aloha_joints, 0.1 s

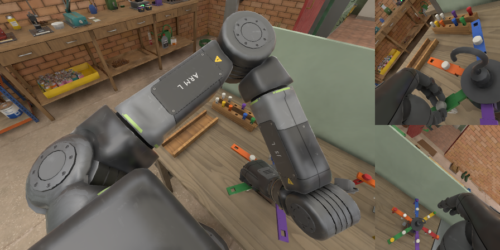R joints 118 53 -61 98 -94 112 -138, 415 -287 509, 0 0 -100, 100 0 0, 96, tips 15 -12 123, 21 106 124, 4 106 125, -13 107 122, -28 104 102. L joints 107 -1 -116 117 -90 99 -6, 316 38 118, 2 3 -100, -50 -87 -4, 10, tips 15 -35 124, 24 -59 125, 6 -59 125, -10 -43 56, -22 -42 51. Torso joints 320. Base. Head 45 48. Camera 58 54 588, 45 47 -75, 71 -71 -2
[1.872, -0.024, -2.024, 2.038, -1.577, 1.720, -0.097, 0.10, 0.015, -0.035, 0.124, 0.024, -0.059, 0.125, 0.006, -0.059, 0.125, -0.010, -0.043, 0.056, -0.022, -0.042, 0.051, 2.061, 0.927, -1.057, 1.709, -1.635, 1.951, -2.401, 1.00, 0.015, -0.012, 0.123, 0.021, 0.106, 0.124, 0.004, 0.106, 0.125, -0.013, 0.107, 0.122, -0.028, 0.104, 0.102, 0.320, 0.000, 0.000, 0.000, 0.786, 0.839]

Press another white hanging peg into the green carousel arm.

[1.901, -0.022, -2.010, 2.025, -1.539, 1.725, -0.133, 0.00, 0.017, -0.053, 0.117, 0.022, -0.051, 0.122, 0.006, -0.049, 0.121, -0.010, -0.043, 0.056, -0.021, -0.041, 0.052, 2.063, 0.926, -1.056, 1.708, -1.634, 1.953, -2.402, 1.00, 0.015, -0.012, 0.123, 0.021, 0.106, 0.124, 0.004, 0.106, 0.125, -0.013, 0.107, 0.122, -0.028, 0.104, 0.102, 0.319, 0.000, 0.000, 0.000, 0.784, 0.838]
